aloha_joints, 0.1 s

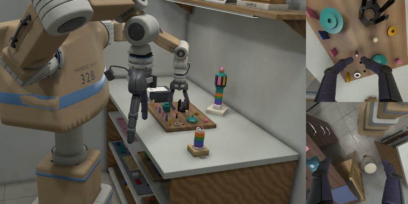R joints 135 40 -106 123 -83 35 81, 312 -264 354, 0 0 -100, 0 100 0, 126, tips 0 -74 146, 0 74 147. L joints 92 70 -125 62 -59 16 -84, 313 633 80, 0 0 -100, 98 18 0, 17, tips 0 17 146, 0 -17 146. Torso joints 536. Base. Camera 489 -1042 701, -17 93 -34, 98 20 5
[1.604, 1.224, -2.189, 1.079, -1.024, 0.277, -1.462, 0.14, 0.000, 0.017, 0.146, 0.000, -0.017, 0.146, 2.353, 0.699, -1.848, 2.153, -1.451, 0.610, 1.409, 1.00, 0.000, -0.074, 0.146, 0.000, 0.074, 0.147, 0.536, 0.000, 0.000, 0.000]

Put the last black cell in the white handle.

[1.546, 1.204, -2.185, 1.054, -0.972, 0.293, -1.449, 0.14, 0.000, 0.017, 0.146, 0.000, -0.017, 0.146, 2.353, 0.699, -1.848, 2.153, -1.451, 0.610, 1.409, 1.00, 0.000, -0.074, 0.146, 0.000, 0.074, 0.147, 0.536, 0.000, 0.000, 0.000]
